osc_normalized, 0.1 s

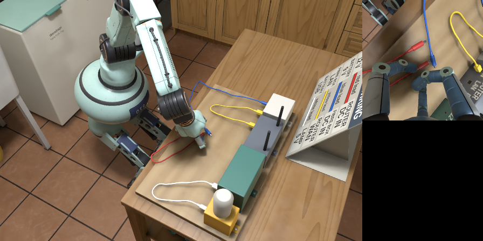R 423 -173 901, 9 41 -91, 95 25 20, 19, tips 0 -21 133, -9 -6 106, -18 11 133. Base. Camera 767 -814 1825, -35 55 -76, 86 51 -3

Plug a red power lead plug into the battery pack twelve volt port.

[0.005, 0.004, -0.012, 0.000, 0.000, -0.014, 0.70, 0.000, 0.000, 0.000, -0.007, -0.006, -0.011, 0.000, 0.000, 0.000, 0.000, 0.000, 0.000]
